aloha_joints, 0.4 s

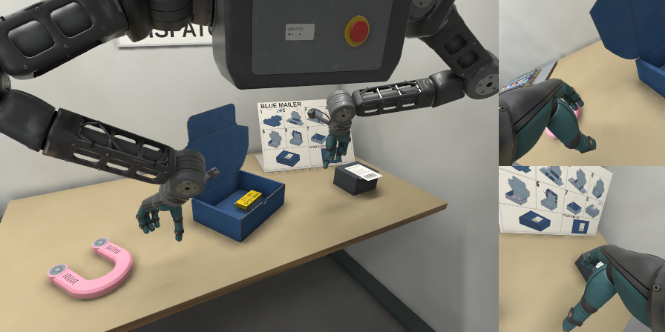R joints -7 63 -58 139 -4 -90 120, 233 -245 155, -6 15 -99, 69 -71 -14, 96, tips 15 -12 123, 24 106 124, 6 106 125, -10 41 66. L joints -50 64 -51 133 -46 -84 133, 53 302 115, 1 1 -100, -74 -67 -1, 66, tips 15 -6 125, 21 -87 125, 4 -87 125, -13 -88 122. Torso joints 534. Base. Camera -581 264 577, 87 -24 -43, -27 -96 0
[-0.879, 1.120, -0.883, 2.318, -0.811, -1.470, 2.323, 0.69, 0.015, -0.006, 0.125, 0.021, -0.087, 0.125, 0.004, -0.087, 0.125, -0.013, -0.088, 0.122, -0.117, 1.100, -1.006, 2.428, -0.078, -1.570, 2.096, 1.00, 0.015, -0.012, 0.123, 0.024, 0.106, 0.124, 0.006, 0.106, 0.125, -0.010, 0.041, 0.066, 0.534, 0.000, 0.000, 0.000]

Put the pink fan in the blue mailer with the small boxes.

[-0.912, 1.437, -0.907, 2.266, -0.749, -1.374, 2.666, 0.69, 0.015, -0.006, 0.125, 0.021, -0.088, 0.125, 0.004, -0.087, 0.125, -0.013, -0.087, 0.122, -0.116, 1.101, -1.006, 2.430, -0.078, -1.572, 2.095, 1.00, 0.015, -0.012, 0.123, 0.024, 0.105, 0.124, 0.006, 0.106, 0.125, -0.010, 0.041, 0.066, 0.533, 0.000, 0.000, 0.000]
